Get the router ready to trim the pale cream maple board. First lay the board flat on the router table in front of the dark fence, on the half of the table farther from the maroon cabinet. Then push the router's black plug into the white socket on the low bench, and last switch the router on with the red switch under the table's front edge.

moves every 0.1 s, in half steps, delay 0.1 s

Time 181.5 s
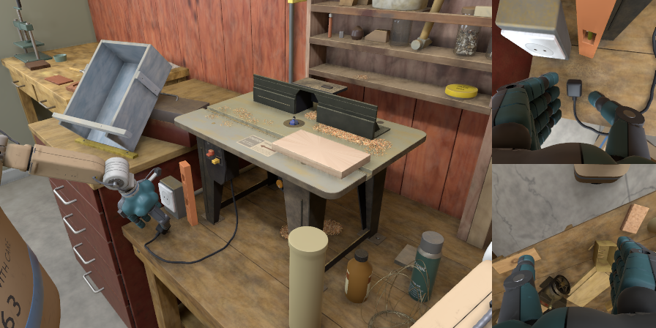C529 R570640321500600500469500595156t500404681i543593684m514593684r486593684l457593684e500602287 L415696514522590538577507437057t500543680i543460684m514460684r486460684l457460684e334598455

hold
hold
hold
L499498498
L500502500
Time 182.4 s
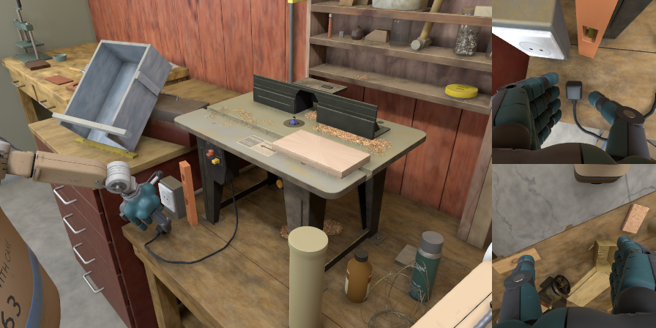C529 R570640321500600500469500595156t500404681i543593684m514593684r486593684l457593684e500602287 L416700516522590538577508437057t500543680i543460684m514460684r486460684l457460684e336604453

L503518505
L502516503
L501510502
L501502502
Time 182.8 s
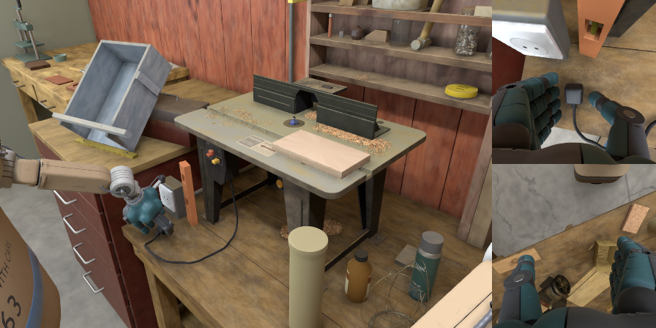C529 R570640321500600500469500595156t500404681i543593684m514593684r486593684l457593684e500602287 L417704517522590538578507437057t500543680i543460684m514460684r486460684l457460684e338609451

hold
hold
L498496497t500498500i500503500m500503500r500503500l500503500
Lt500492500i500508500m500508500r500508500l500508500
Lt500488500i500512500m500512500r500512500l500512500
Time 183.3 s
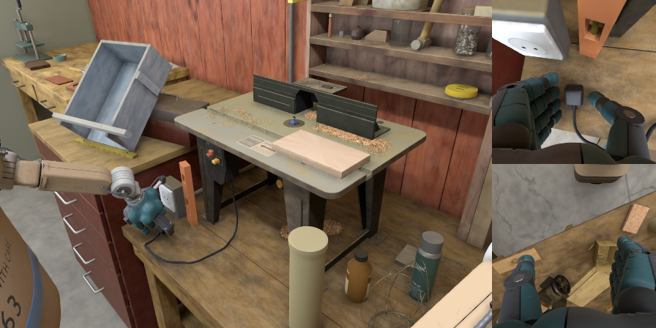C529 R570640321500600500469500595156t500404681i543593684m514593684r486593684l457593684e500602287 L417705517522590538578508438053t500542680i543463684m514463684r486463684l457463684e339609451

Li500512500m500512500r500512500l500512500
Lt500488500i500512500m500512500r500512500l500512500
Lt500489500i500512500m500512500r500512500l500512500
Lt500492498i500502499m500502499r500502499l500502499
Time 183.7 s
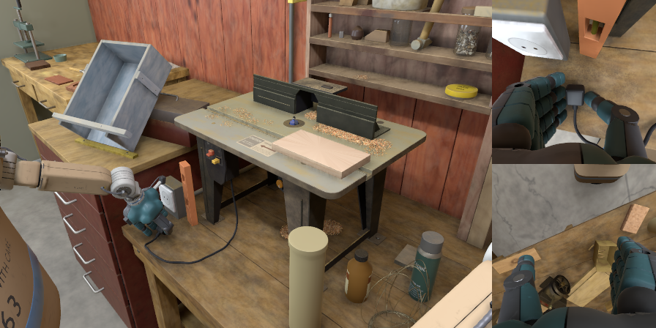C529 R570640321500600500469500595156t500404681i543593684m514593684r486593684l457593684e500602287 L417705517522590538578508438034t500534681i543474684m514474684r486474684l457474684e338609451

Lt500481493i500505497m500505497r500505497l500505497
Lt500471488i500509495m500508495r500508495l500509495
Lt500473489i500510496l500510496
Lt500473490i500513496m500513496r500513496l500513496
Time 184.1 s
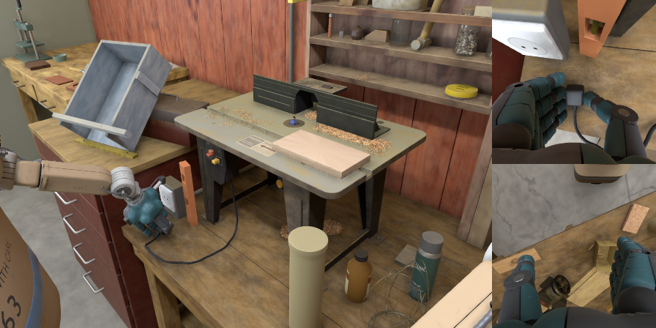C529 R570640321500600500469500595156t500404681i543593684m514593684r486593684l457593684e500602287 L417705517522590538578508438032t500531679i543473683m514473683r486473683l457473683e339609451

hold
hold
L498488497
L495480496501502497500
L491466496503508494500
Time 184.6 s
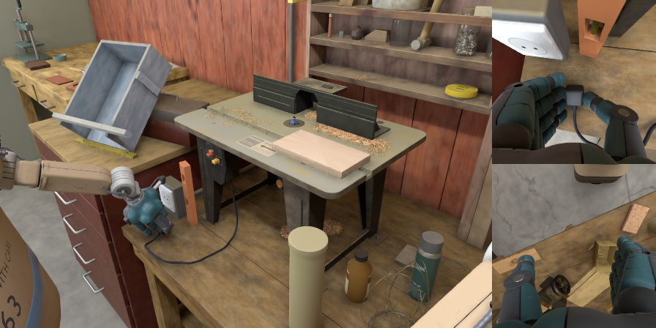C529 R570640321500600500469500595156t500404681i543593684m514593684r486593684l457593684e500602287 L417704517522590538578507437032t500531679i543473683m514473683r486473683l457473683e337607452

L489452497506516490500
L486444499510524482500
L483444503515530475500
L481456507518532468500
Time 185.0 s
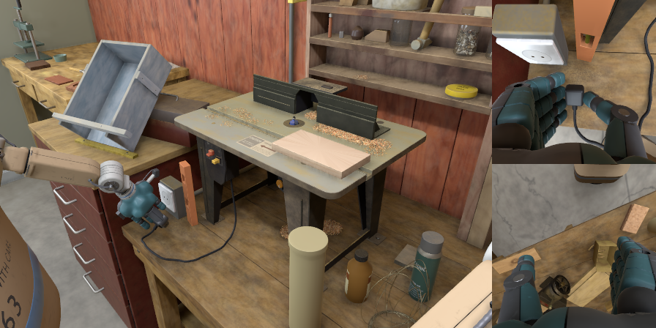C529 R570640321499600500469500595156t500404681i543593684m514593684r486593684l457593684e500602287 L415694517537584539569504427032t500531679i543473683m514473683r486473683l457473683e329591454

L480472509524530465500
L477480509531522463500
L475484505538514461500
L476492498539506463500
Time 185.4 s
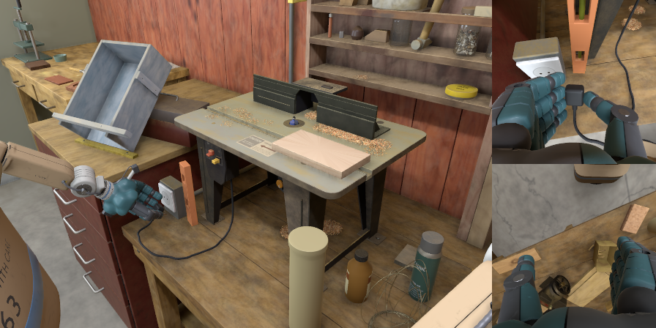C529 R570640321499600500469500595156t500404681i543593684m514593684r486593684l457593684e500602287 L411689520564563544554504416032t500531679i543473683m514473683r486473683l457473683e321593447

L476498498540498465500
L475512513537486464500
L475526524527476463500
L483534533516472465500
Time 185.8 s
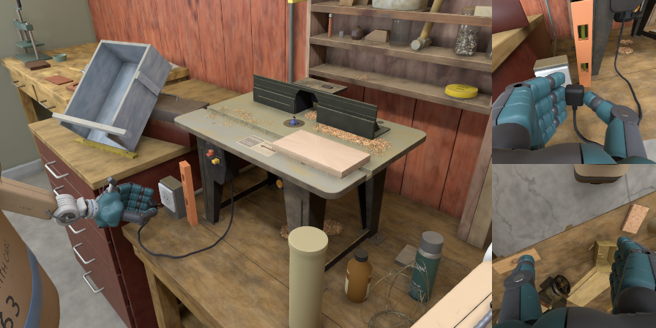C529 R570640321499600500469500595156t500404681i543593684m514593684r486593684l457593684e500602287 L406689523575530560559511420032t500531679i543473683m514473683r486473683l457473683e323614434

L489534537508474470500
L497524530501480478500
L501512521498486485500
L501502509
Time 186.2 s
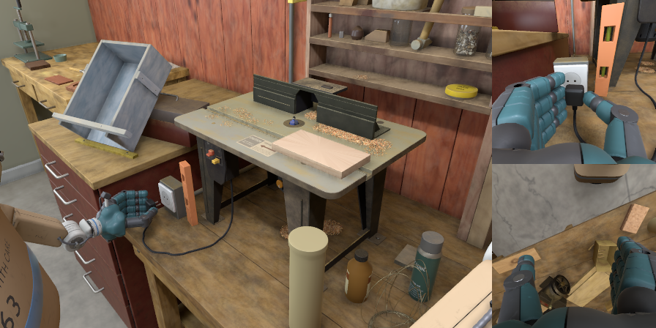C529 R570640322500600500469500595156t500404681i543593684m514593684r486593684l457593684e500602287 L404695531568512572573502431032t500531679i543473683m514473683r486473683l457473683e335626432

hold
hold
hold
L502496503
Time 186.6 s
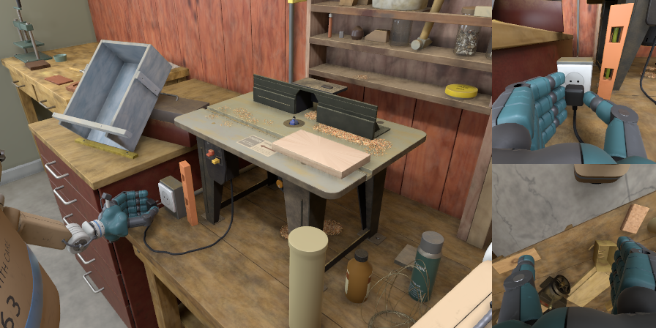C529 R570640321500600500469500595156t500404681i543593684m514593684r486593684l457593684e500602287 L404696531567511573574500433032t500531679i543473683m514473683r486473683l457473683e335627432

L505496509
L511496514
L514494515
L513494513
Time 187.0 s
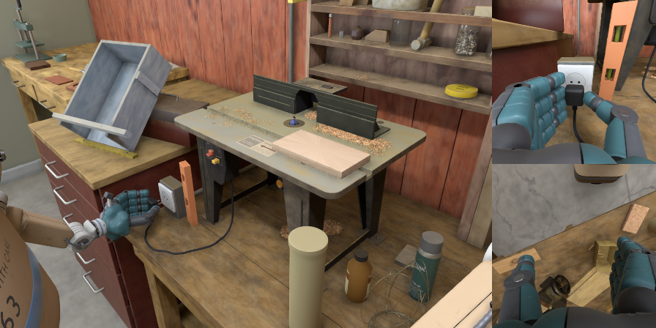C529 R570640321500600500469500595156t500404681i543593684m514593684r486593684l457593684e500602287 L405696534567511573574500433032t500531679i543473683m514473683r486473683l457473683e339627433

L506496510500498500500
hold
L500494500
hold
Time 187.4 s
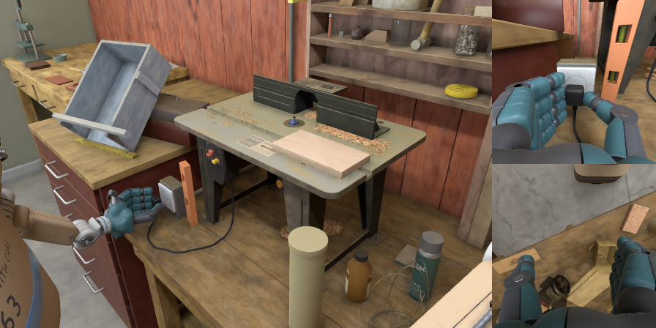C529 R570640321500600500469500595156t500404681i543593684m514593684r486593684l457593684e500602287 L407696536566511574574500433032t500531679i543473683m514473683r486473683l457473683e340628434

hold
hold
L502498499
L503498501
L505496501
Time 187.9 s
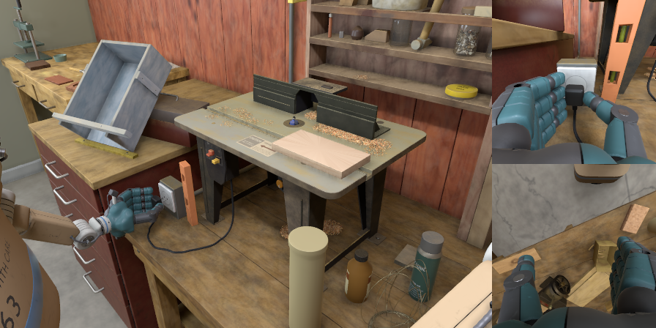C529 R570640321500600500469500595156t500404681i543593684m514593684r486593684l457593684e500602287 L407696537566511574574500433032t500531679i543473683m514473683r486473683l457473683e341628435

L505496501
L506494503
L506494503
L505494504
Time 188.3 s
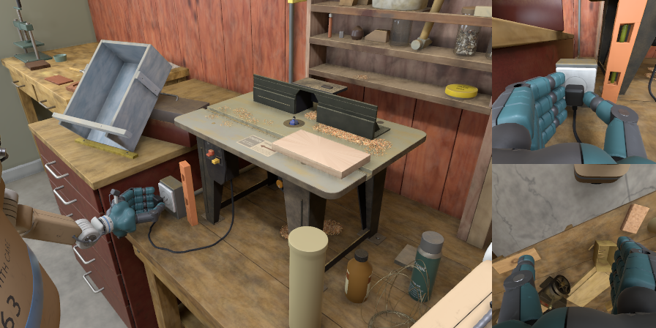C529 R570640321500600500469500595156t500404681i543593684m514593684r486593684l457593684e500602287 L409696538566511574574500433032t500531679i543473683m514473683r486473683l457473683e342628435

L506496503
L506496503
L505496501
L508496505
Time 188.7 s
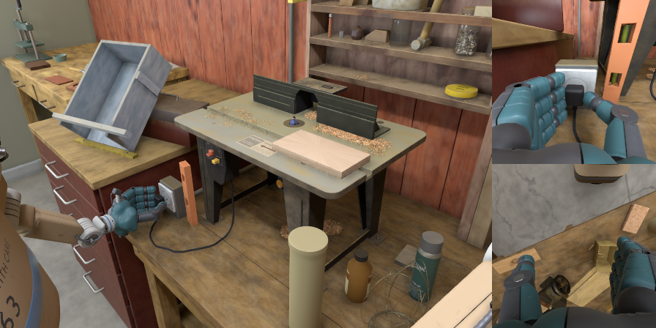C529 R570640321500600500469500595156t500404681i543593684m514593684r486593684l457593684e500602287 L409696539566511574574500433032t500531679i543473683m514473683r486473683l457473683e344629436

L510496506t500475491m500514496r500514496
L511496507
L510496506
hold
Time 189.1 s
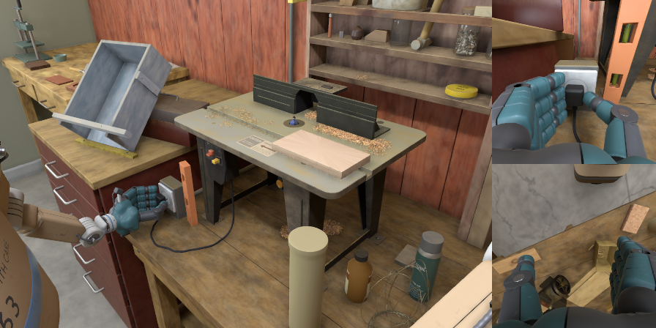C529 R570640321500600500469500595156t500404681i543593684m514593684r486593684l457593684e500602287 L411696540566511574574500433032t500531679i543473683m514473683r486473683l457473683e345629437

L499496498
hold
L501496497
L501496497
hold
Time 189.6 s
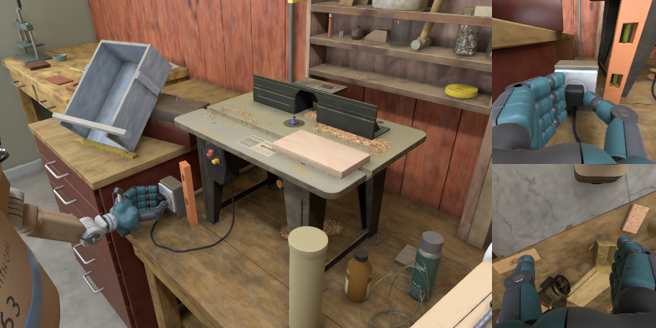C529 R570640321500600500469500595156t500404681i543593684m514593684r486593684l457593684e500602287 L411696540566511574574500433032t500531679i543473683m514473683r486473683l457473683e345629437

hold
L506496503
L514496508
L519496512
L525496518
L529496522
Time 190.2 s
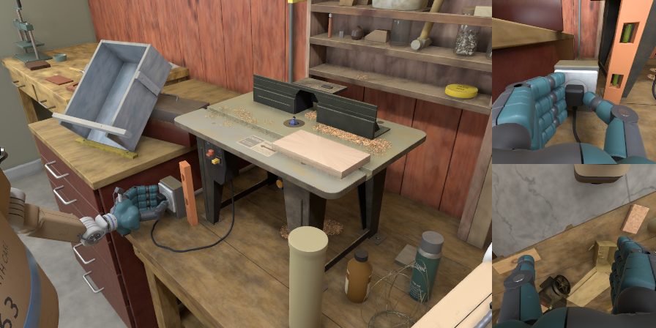C529 R569640321500600500469500595156t500404681i543593684m514593684r486593684l457593684e500602287 L411696540566511574574500433032t500531679i543473683m514473683r486473683l457473683e347629437

L530496524
L526496520
hold
L528496520
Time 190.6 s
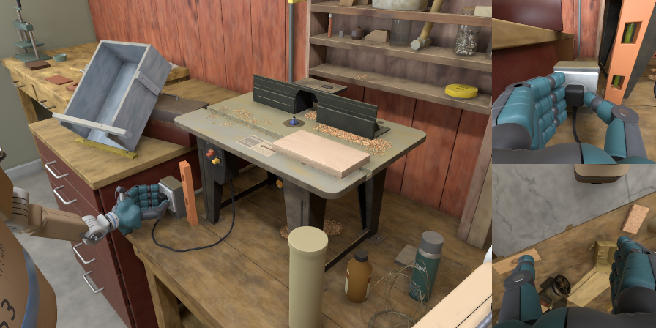C529 R570640321500600500469500595156t500404681i543593684m514593684r486593684l457593684e500601288 L412696541566511574575500433032t500531679i543473683m514473683r486473683l457473683e349630438

hold
L525496518
L518496510
L509496504t500480494i500509498m500509498r500509498l500509498
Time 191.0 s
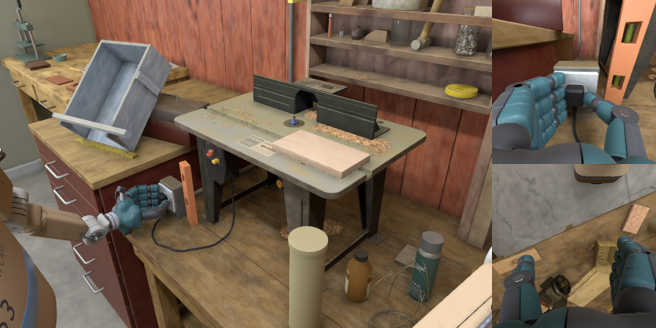C529 R570640321500600500469500595156t500404681i543593684m514593684r486593684l457593684e500601288 L412696541566512574575500433032t500531679i543473683m514473683r486473683l457473683e348630438

L504498500t500493498i500503499m500503499r500503499l500503499
L502496496t500501500i500499500m500499500r500499500l500499500
Lt500501500i500499500m500499500r500499500l500499500
R497496495 Lt500502500i500499500m500499500r500499500l500499500
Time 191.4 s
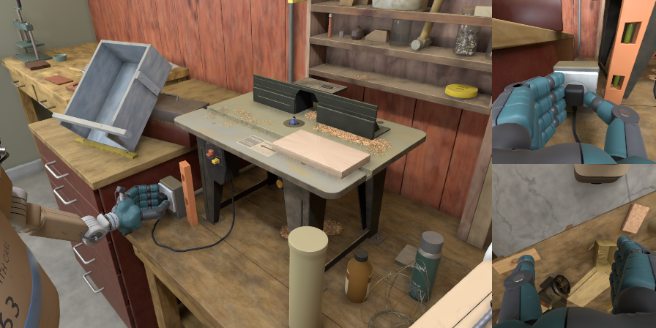C529 R570640322500600500469500595156t500404681i543593684m514593684r486593684l457593684e500602288 L412696541566511574575500433035t500533679i543471683m514471683r486471683l457471683e347629437

R497496495 L501496497t500502500i500498500m500498500r500498500l500498500
Lt500503500i500498500m500497500r500497500l500498500
L502496496t500503500
L496496493t500502500
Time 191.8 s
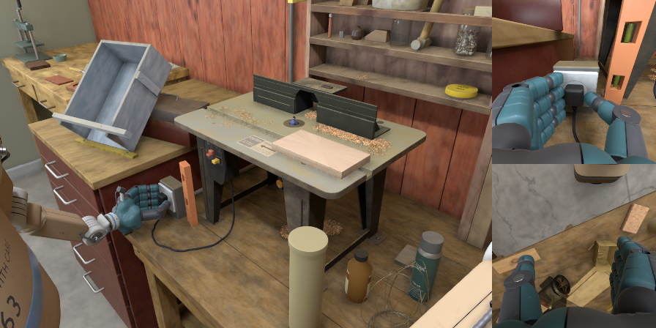C529 R570640321500600500469500595156t500404681i543593684m514593684r486593684l457593684e500602287 L412696541566511574574500433040t500535679i543469684m514469684r486469684l457469684e347629437

L489494486t500501500
L483488471503502501500t500499500i500499500l500499500
L480480458503504501500t500500502i500503500m500503500r500503500l500503500
L488468444504506502500t500498502i500505500m500501500r500505500l500505500
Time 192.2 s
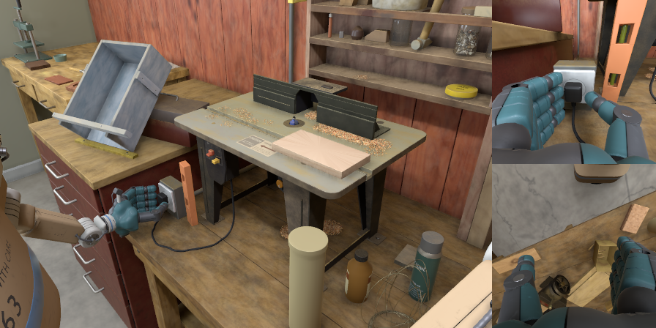C529 R570640321500600500469500595156t500404681i543593684m514593684r486593684l457593684e500602287 L409695536567511573574501432041t500535679i543468684m514468684r486468684l457468684e340627434

L501454434505508504500
L522444431505508504500t500496501i500505500m500498500r500505500l500505500
L541440436504508502500t500495500i500505500m500497500r500505500l500505500
L560438441501508502500t500495500i500505500r500505500l500505500
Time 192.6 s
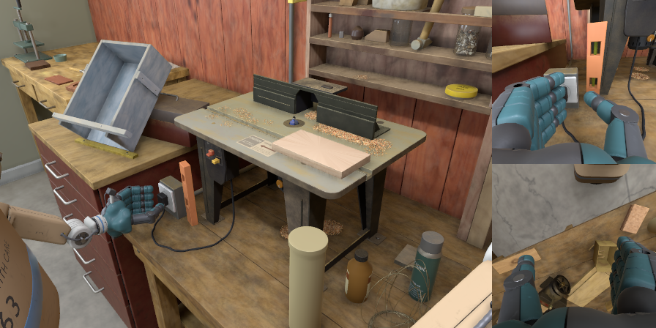C529 R570640321499600500469500595156t500404681i543593684m514593684r486593684l457593684e500602287 L413684522570512570570505429034t500533681i543473684m514473684r486473684l457473684e326620430

L568442446500508500500t500495500i500505500r500505500l500505500
L573442447497508499500t500495500i500505500r500505500l500505500
L574444449497508499500t500495500i500505500r500505500l500505500
L575444451497510499500t500495500i500505500r500505500l500505500
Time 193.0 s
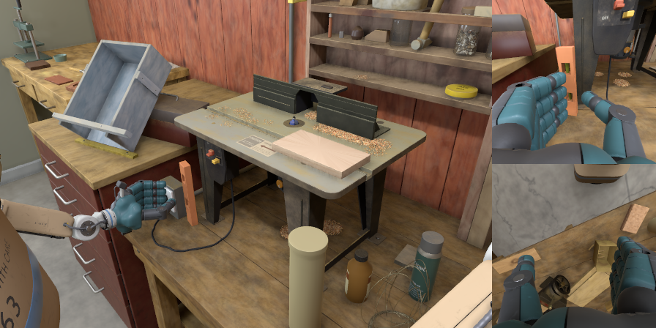C529 R570640321500600500469500595156t500404681i543593684m514593684r486593684l457593684e500602287 L429673510573514566567504426027t500528680i543475684m514475684r486475684l457475684e322616430

L576444455497510499500t500495500i500505500r500505500l500505500
L578440463496510498500t500495500i500505500r500505500l500505500
L577438473495510499500t500495500i500505500r500505500l500505500
L568440485496508500500t500495500i500505500r500505500l500505500
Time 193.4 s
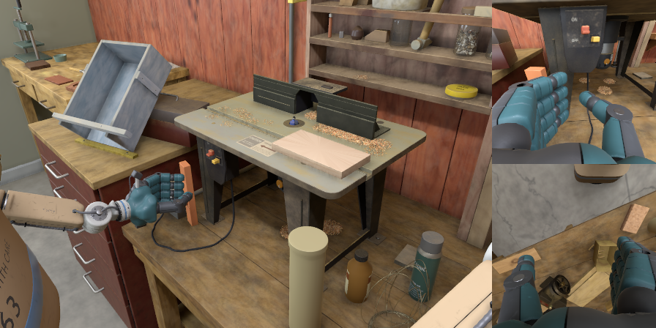C529 R570640321500600500469500595156t500404681i543593684m514593684r486593684l457593684e500602287 L446661502578515561561501421020t500523680i543477684m514477684r486477684l457477684e324614435

L555448495498508501500t500495500i500505500r500505500l500505500
L536462502t500495500i500505500r500505500l500505500
L522472506500502500500t500495500i500505500r500505500l500505500
L508484502t500495500i500506500r500506500l500506500
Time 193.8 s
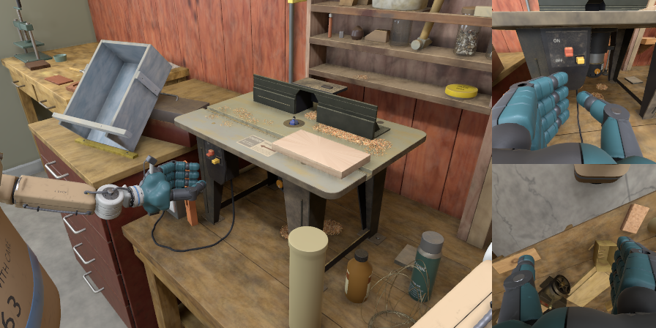C529 R570640321500600500469500595156t500404681i543593684m514593684r486593684l457593684e500602287 L456653502580517558559500419014t500518680i543478684m514478684r486478684l457478684e328611442

Lt500495500r500502500l500502500
Lt500495500i500501500r500501500l500501500
Lt500495500
Lt500494498i500504499m500504499r500504499l500504499
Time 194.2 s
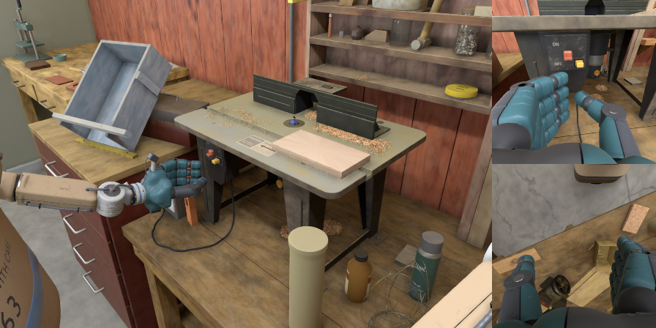C529 R570640321500600500469500595156t500404681i543593684m514593684r486593684l457593684e500602287 L456652502580517558559500419010t500513680i543478684m514478684r486478684l457478684e328610442

Lt500498500i500503500m500503500r500503500l500503500
Lt500499500i500506500m500506500r500506500l500506500
Li500505500m500505500r500505500l500505500
Li500505500m500505500r500505500l500505500
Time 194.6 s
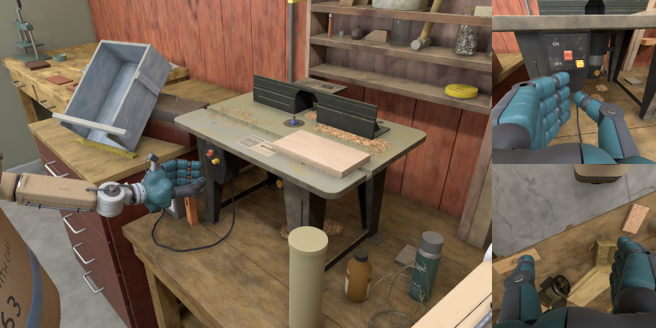C529 R570640321500600500469500595156t500404681i543593684m514593684r486593684l457593684e500602287 L456653502580517558559500419002t500511680i543483684m514483684r486483684l457483684e328610442

L501496502i500505500m500505500r500505500l500505500
L506494506i500505500m500505500r500505500l500505500
L513492511i500505500m500505500r500505500l500505500
L521490516i500505500m500505500r500505500l500505500
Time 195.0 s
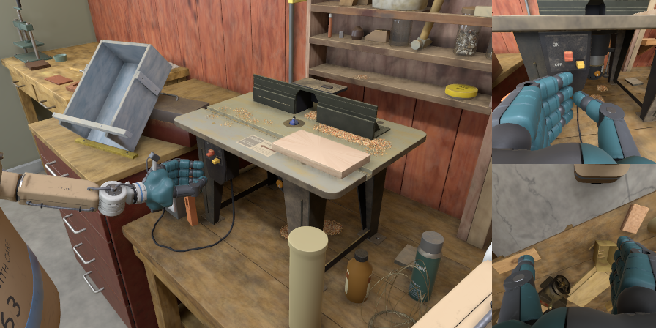C529 R570640321500600500469500595156t500404681i543593684m514593684r486593684l457593684e500602287 L458652504580517558559500419000t500511680i543488684m514488684r486488684l457488684e330611443

L522492517t500493497i500503499m500503499r500503499l500503499
L518492515t500483492i500506497m500506497r500506497l500506497
L511492510t500475486i500510495m500510495r500510495l500510495
L507488508t500478488i500509496m500509496r500509496l500509496
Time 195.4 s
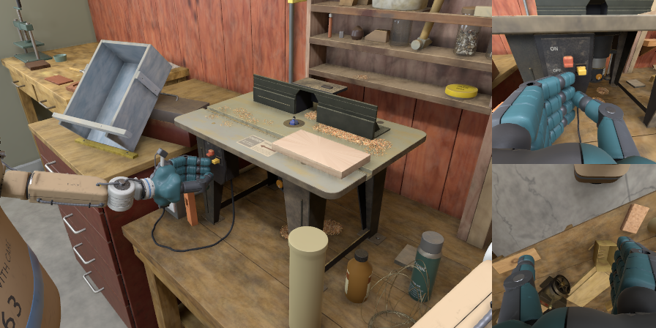C529 R570640321500600500469500595156t500404681i543593684m514593684r486593684l457593684e500602287 L462651508580517558559500419000t500507678i543492683m514492683r486492683l457492683e334612445

L502486503t500485492i500506497m500506497r500506497l500506497
L500484500t500491496i500504499m500503499r500503499l500503499
L499482498t500496498i500501500m500500499r500500499l500501500
L499482498t500502500i500499500m500498500r500498500l500499500
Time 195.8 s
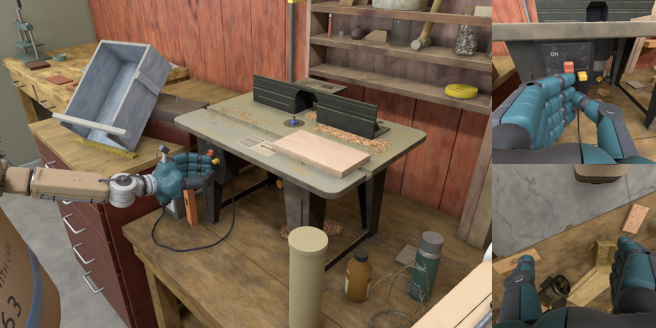C529 R570640321500600500469500595156t500404681i543593684m514593684r486593684l457593684e500602287 L463649508580517558559500419000t500507678i543492683m514492683r486492683l457492683e334610447

L500478500t500503501m500497501r500497501
L500472500
L502470499i500499501m500497501r500497501l500499501
L503470501
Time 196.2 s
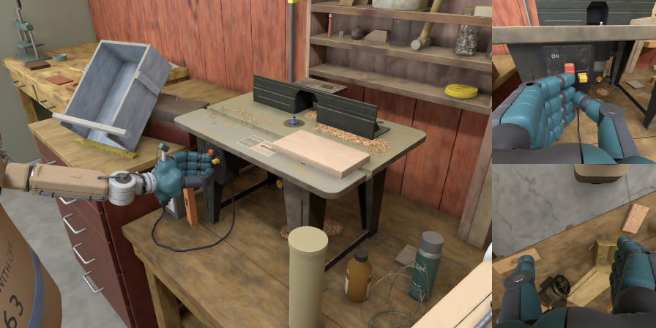C529 R570640321500600500469500595156t500404681i543593684m514593684r486593684l457593684e500602287 L463648508580518558559500419000t500509679i543492682m514492682r486492682l457492682e333608448

L503470501
L504470500502500496500
hold
hold
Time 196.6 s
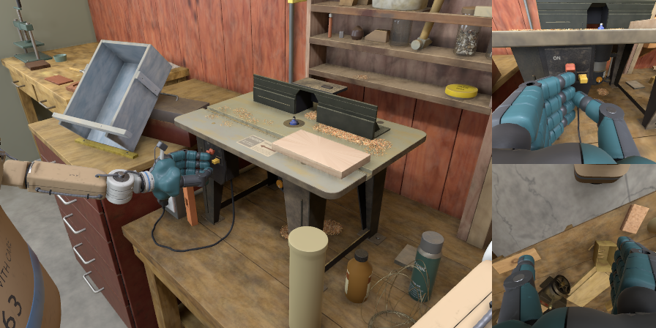C529 R570640321500600500469500595156t500404681i543593684m514593684r486593684l457593684e500602287 L462647508580518558559499419000t500509679i543492682m514492682r486492682l457492682e333606449

L511478503
hold
hold
hold
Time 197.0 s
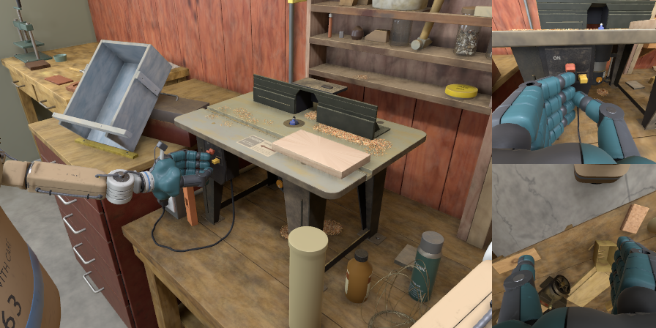C529 R570640321500600500469500595156t500404681i543593684m514593684r486593684l457593684e500602287 L462647508580518558559499419000t500509679i543492682m514492682r486492682l457492682e333607449

hold
hold
Lm500497501r500497501
hold
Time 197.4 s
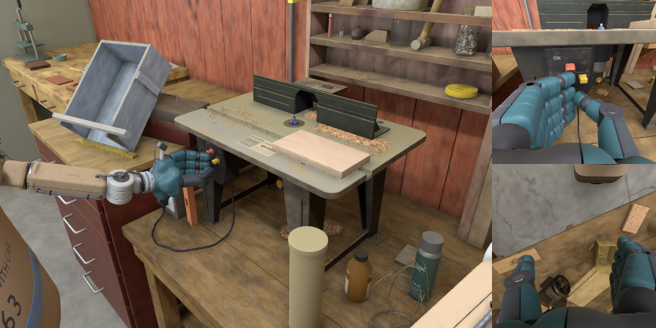C529 R570640321500600500469500595156t500404681i543593684m514593684r486593684l457593684e500602287 L462647508580518558559499419000t500509679i543492682m514492682r486492682l457492682e333607449

hold
hold
hold
hold
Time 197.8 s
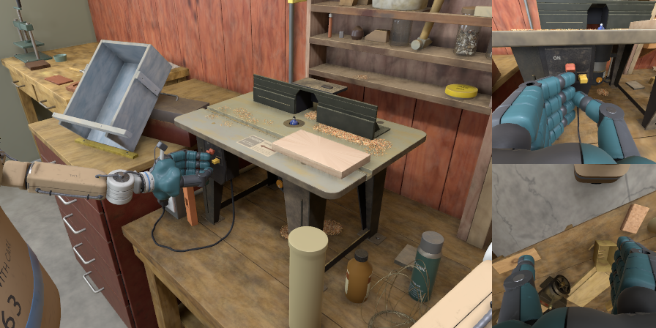C529 R570640321500600500469500595156t500404681i543593684m514593684r486593684l457593684e500602287 L462647508580518558559499419000t500509679i543492682m514492682r486492682l457492682e333607449

hold
hold
hold
hold
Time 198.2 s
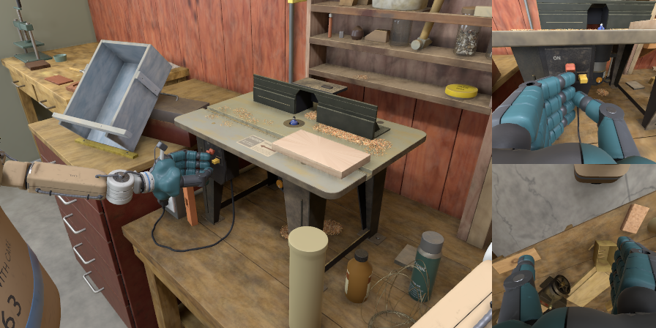C529 R570640321500600500469500595156t500404681i543593684m514593684r486593684l457593684e500602287 L462647508580518558559499419000t500509679i543492682m514492682r486492682l457492682e333607449

hold
hold
hold
hold
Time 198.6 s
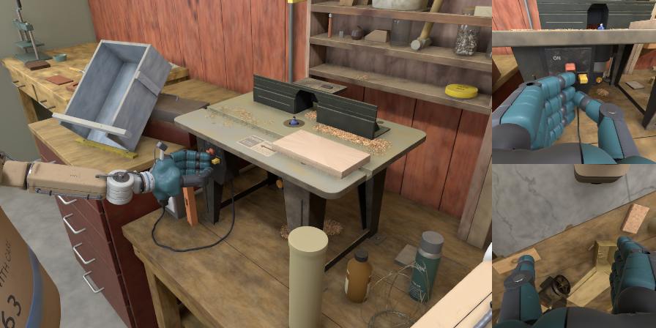C529 R570640321500600500469500595156t500404681i543593684m514593684r486593684l457593684e500602287 L462647508580518558559499419000t500509679i543492682m514492682r486492682l457492682e333607449

hold
hold
hold
hold
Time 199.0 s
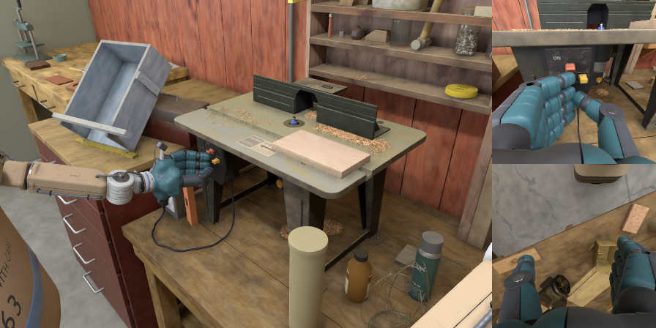C529 R570640321500600500469500595156t500404681i543593684m514593684r486593684l457593684e500602287 L462647508580518558559499419000t500509679i543492682m514492682r486492682l457492682e333607449

hold
hold
hold
hold
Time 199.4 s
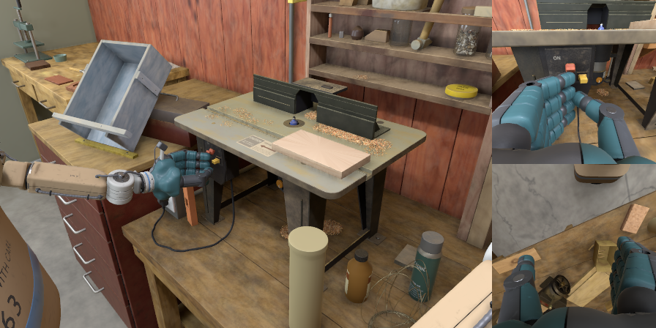C529 R570640321500600500469500595156t500404681i543593684m514593684r486593684l457593684e500602287 L462647508580518558559499419000t500509679i543492682m514492682r486492682l457492682e333607449

hold
hold
hold
hold
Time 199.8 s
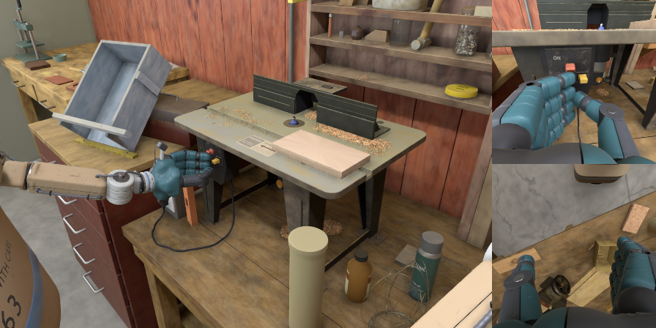C529 R570640321500600500469500595156t500404681i543593684m514593684r486593684l457593684e500602287 L462647508580518558559499419000t500509679i543492682m514492682r486492682l457492682e333607449

hold
Lt500499500m500498501r500498501
hold
hold
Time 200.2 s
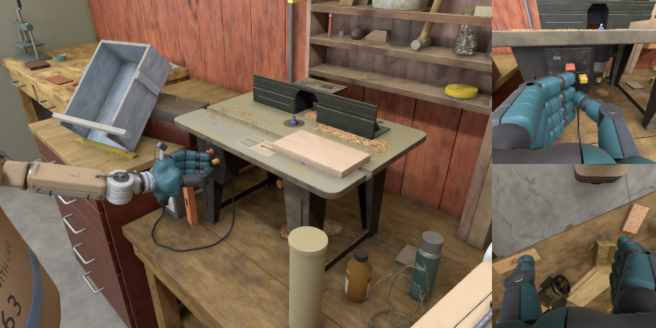C529 R570640321500600500469500595156t500404681i543593684m514593684r486593684l457593684e500602287 L462647508580518558559499419000t500509679i543492682m514492682r486492682l457492682e333607449

hold
hold
hold
hold
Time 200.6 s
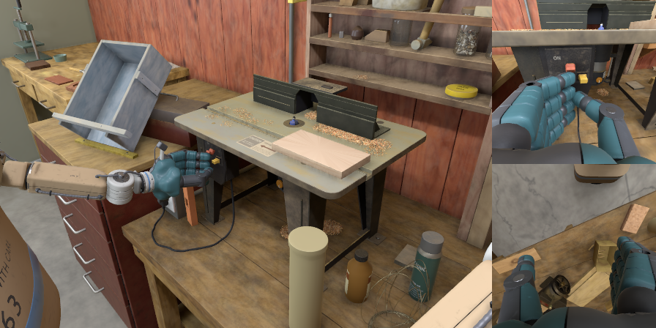C529 R570640321500600500469500595156t500404681i543593684m514593684r486593684l457593684e500602287 L462647508580518558559499419000t500509679i543492682m514492682r486492682l457492682e333607449

hold
hold
L508480502
L507482500
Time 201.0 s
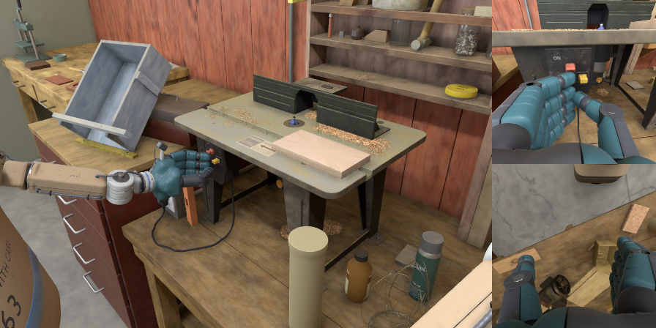C529 R570640321500600500469500595156t500404681i543593684m514593684r486593684l457593684e500602287 L462647508580518558559499419000t500509679i543492682m514492682r486492682l457492682e333607449

L502488496
L495494491
L485502483
L471508475m500499500r500499500
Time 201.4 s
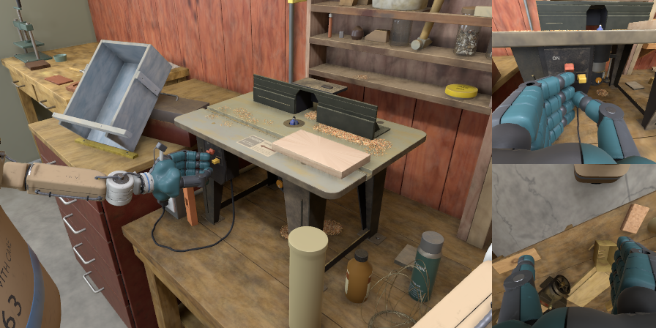C529 R570640321500600500469500595156t500404681i543593684m514593684r486593684l457593684e500602287 L461648506580517558559500419000t500509679i543490683m514490683r486490683l457490683e332608447

L460510468t500505500i500495500m500495500r500495500l500495500
L457508463t500516501i500487500m500487500r500487500l500487500
L460506463t500520501i500485500m500484500r500484500l500485500
L466504469t500520501i500485500m500485500r500485500l500485500
